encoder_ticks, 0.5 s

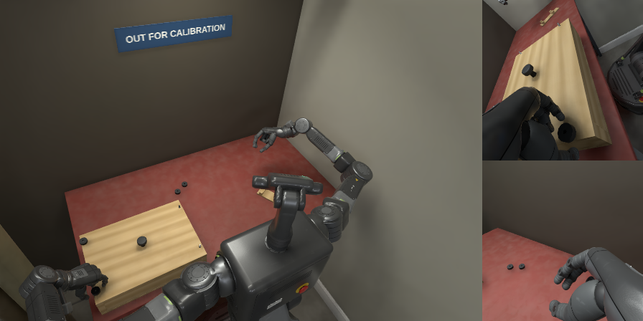R joints 70 67 -56 86 116 -59 7, 521 -293 1093, -10 64 -76, 96 25 9, 23, tips 15 28 125, 24 66 126, 6 66 125, -10 41 66, -21 39 60. L joints 76 106 -87 99 130 -74 -90, 258 496 961, 1 0 -100, -29 96 0, 28, tips 15 -17 124, 15 -77 126, 7 -43 74, -10 -40 66, -22 -39 60. Torso joints 319. Base. Camera -318 369 2026, 59 -41 -69, -49 -87 9
2840,2808,1411,3030,3373,1380,2130,23,15,28,125,24,66,126,6,66,125,-10,41,66,-21,39,60,2914,3253,1059,3176,3529,1207,1028,28,15,-17,124,15,-77,126,7,-43,74,-10,-40,66,-22,-39,60,319,0,0,2048

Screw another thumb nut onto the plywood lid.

2840,2808,1411,3030,3373,1380,2130,72,15,-12,123,16,106,124,6,44,76,-10,40,65,-21,39,59,2914,3253,1059,3176,3529,1207,1028,28,16,-17,124,15,-77,126,7,-43,74,-10,-40,66,-21,-39,60,319,0,0,2048
